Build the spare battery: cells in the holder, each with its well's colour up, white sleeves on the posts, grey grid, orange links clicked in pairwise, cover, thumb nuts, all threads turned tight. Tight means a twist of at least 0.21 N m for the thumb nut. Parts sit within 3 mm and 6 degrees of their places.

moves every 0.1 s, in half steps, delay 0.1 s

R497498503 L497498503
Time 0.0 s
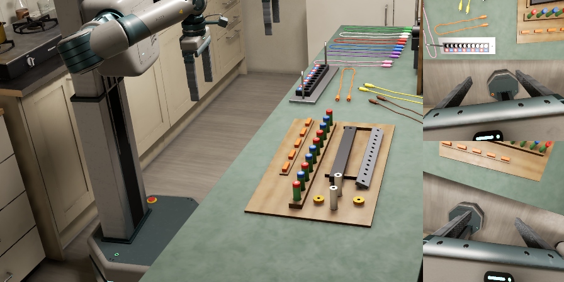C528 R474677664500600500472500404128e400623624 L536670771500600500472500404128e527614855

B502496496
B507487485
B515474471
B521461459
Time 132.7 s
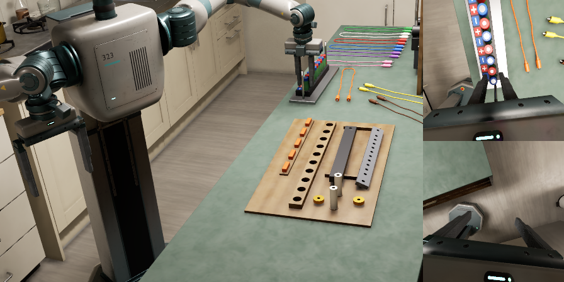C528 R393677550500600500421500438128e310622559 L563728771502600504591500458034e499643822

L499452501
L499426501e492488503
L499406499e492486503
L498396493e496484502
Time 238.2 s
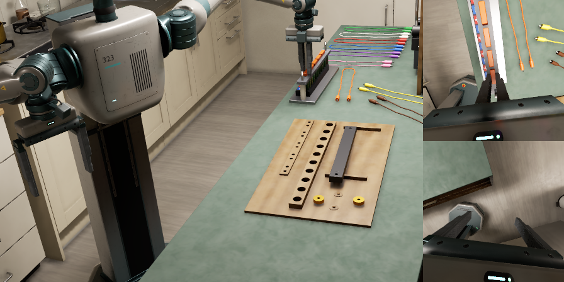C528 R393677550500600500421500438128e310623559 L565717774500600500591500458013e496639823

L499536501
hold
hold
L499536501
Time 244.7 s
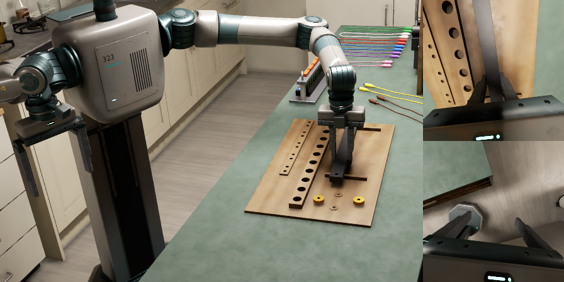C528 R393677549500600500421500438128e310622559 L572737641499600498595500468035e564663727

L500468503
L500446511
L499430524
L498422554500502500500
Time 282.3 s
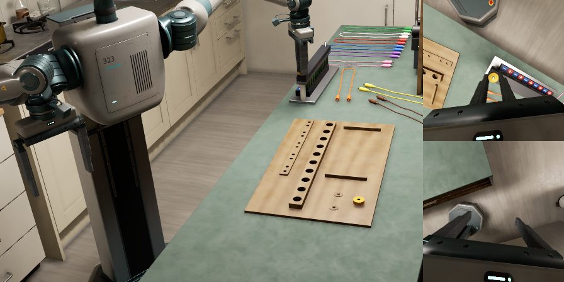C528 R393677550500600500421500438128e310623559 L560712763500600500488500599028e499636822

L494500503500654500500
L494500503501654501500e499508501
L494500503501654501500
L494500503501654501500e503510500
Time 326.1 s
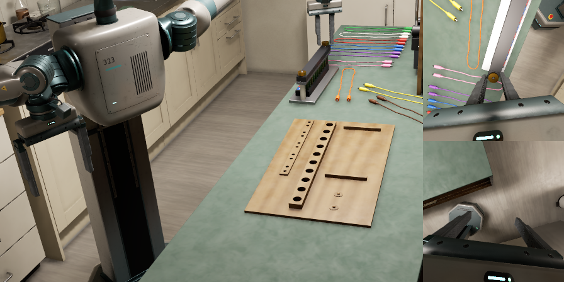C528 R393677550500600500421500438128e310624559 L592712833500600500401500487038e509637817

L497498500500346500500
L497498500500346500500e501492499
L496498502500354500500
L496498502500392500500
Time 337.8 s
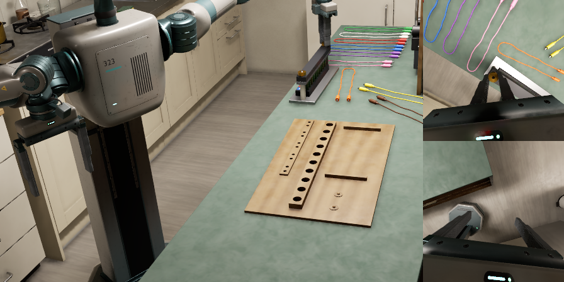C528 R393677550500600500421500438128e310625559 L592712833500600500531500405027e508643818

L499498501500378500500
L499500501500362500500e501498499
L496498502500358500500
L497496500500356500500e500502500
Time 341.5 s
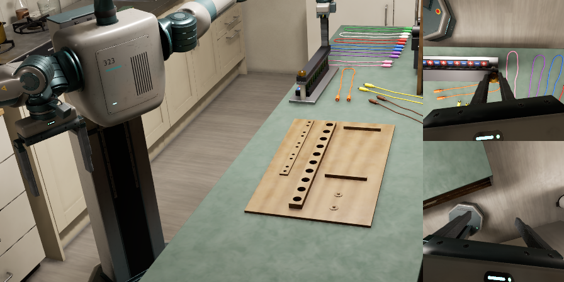C528 R393677550500600500421500438128e310624559 L592712833500600500536500593027e508641817

L497498500500632500500
L496498499500598500500
L496498499500558500500
hold
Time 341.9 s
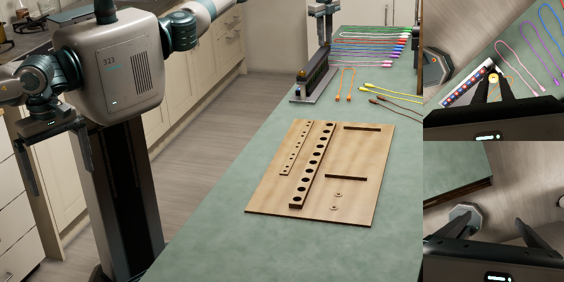C528 R393677550500600500421500438128e310624559 L592712833500600500587500548027e508641818

hold
hold
hold
L496498499500544500500e499510501
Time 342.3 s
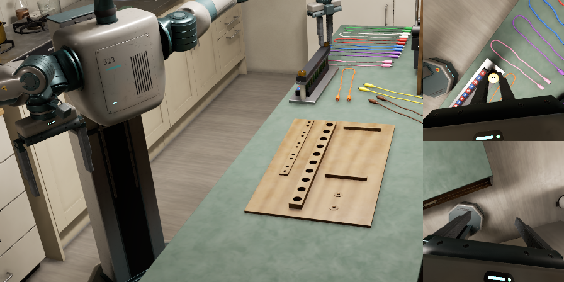C528 R394677550500600500421500438128e310624559 L592713833500600500592500538027e508641818

L496498499499586501500
L496498499499622501500
L496498499499630501500e501506499
L496498499499600501500
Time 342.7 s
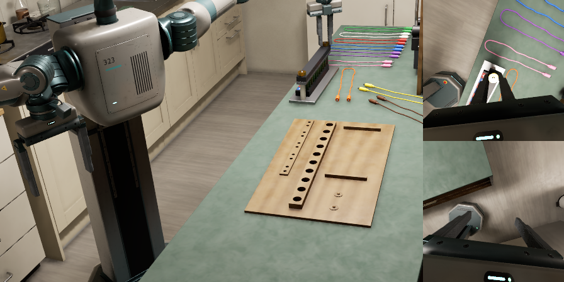C528 R393677550500600500421500438128e310624559 L592713833500600500600500506027e508642818

L496498499500562500500
L496498499500530500500
hold
hold
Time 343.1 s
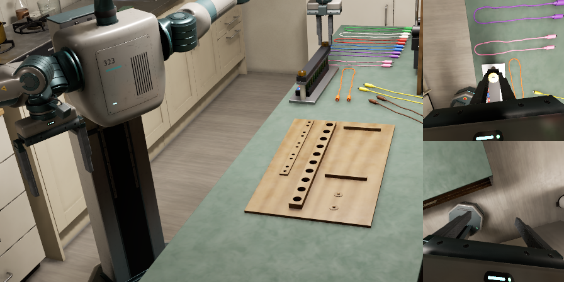C528 R393677550500600500421500438128e310624559 L592713833500600500594500465028e508643818

hold
L497498500500504500516
hold
hold
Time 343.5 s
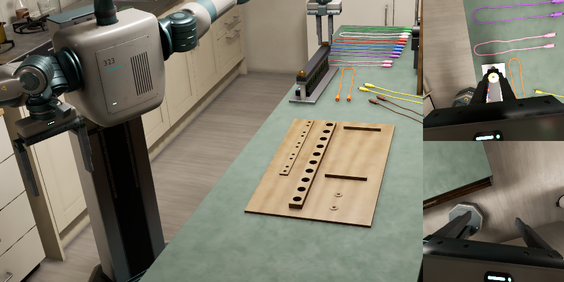C528 R393677550500600500421500438128e310624559 L592713833500600500593500463043e508643818

hold
L497494500
L497480500
L496458502
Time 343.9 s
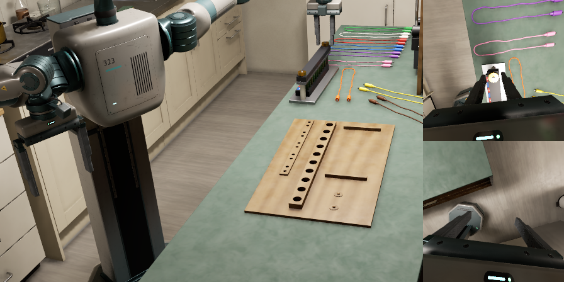C528 R393677550500600500421500438128e310624559 L592713833500600500593500462044e508643818

L491428497
L486404492e489468503
L471392478e475462509
L457390467e461462515
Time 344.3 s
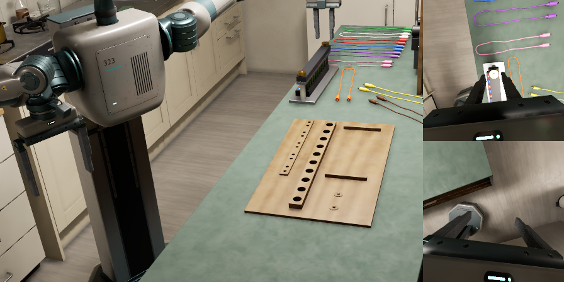C528 R393677550500600500421500438128e310624559 L591704833500600500593500462044e508639818

L438396455
L427404446e430440521
L430422446e435444518
L441442455e449454512
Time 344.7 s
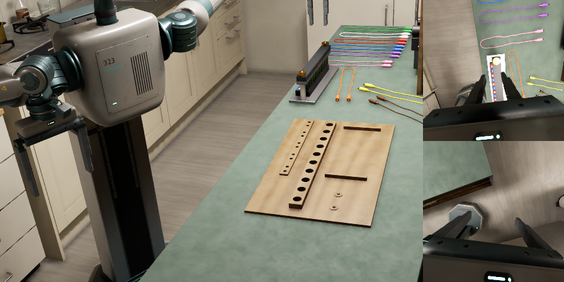C528 R393677550500600500421500438128e310624559 L584687826500600501593500462044e500633821

L463464470
L478482485
hold
L496498499
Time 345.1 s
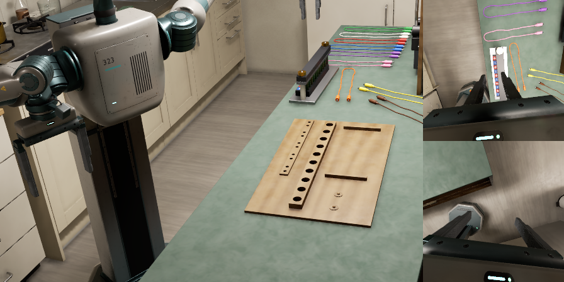C528 R393677550500600500421500438128e310624559 L577680820500600501592500462044e493627822

hold
hold
hold
hold
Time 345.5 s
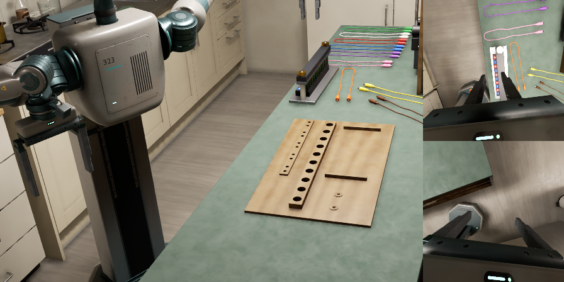C528 R393677550500600500421500438128e310624559 L576680820500600500592500462044e493627822

hold
hold
hold
hold
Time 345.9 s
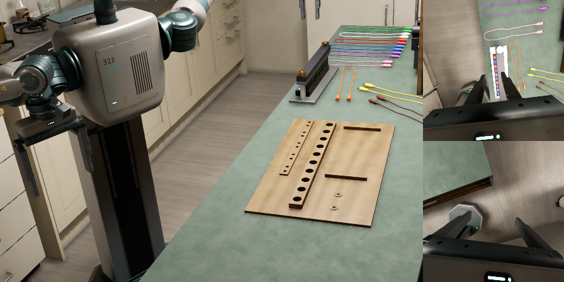C528 R393677550500600500421500438128e310624559 L576680820500600500592500462044e493627822

hold
hold
hold
hold
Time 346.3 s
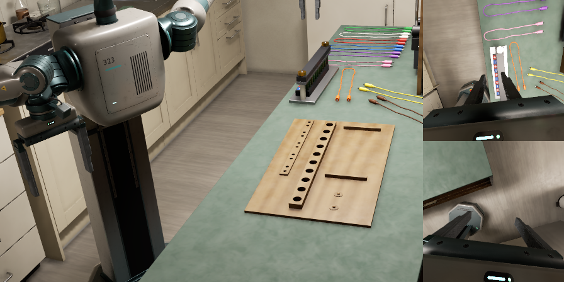C528 R393677550500600500421500438128e310624559 L576680820500600500592500462044e493627822

done
